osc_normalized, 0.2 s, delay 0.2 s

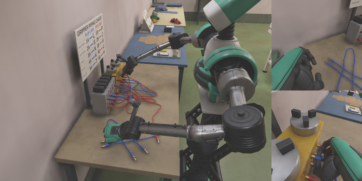R 587 -372 100, 46 5 -88, 1 -100 -5, 0, tips 14 38 104, 18 60 106, 6 45 62, -10 43 56, -22 42 51. L 431 322 181, -1 -50 -87, -100 3 -1, 13, tips 18 -27 106, 17 -67 108, 6 -43 74, -10 -40 66, -22 -39 59. Base. Camera 231 952 818, 16 -84 -53, -98 -18 0

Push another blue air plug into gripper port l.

[-0.036, -0.001, -0.003, 0.000, 0.001, 0.038, 1.00, 0.000, 0.000, 0.000, 0.000, 0.000, 0.000, 0.000, 0.000, 0.000, 0.000, 0.000, 0.000, 0.000, 0.000, 0.000, 0.000, 0.000, 0.000, 0.000, 0.000, 0.000, 0.72, 0.000, 0.000, 0.000, 0.000, 0.000, 0.000, 0.000, 0.000, 0.000, 0.000, 0.000, 0.000, 0.000, 0.000, 0.000, 0.003, 0.000, 0.001]
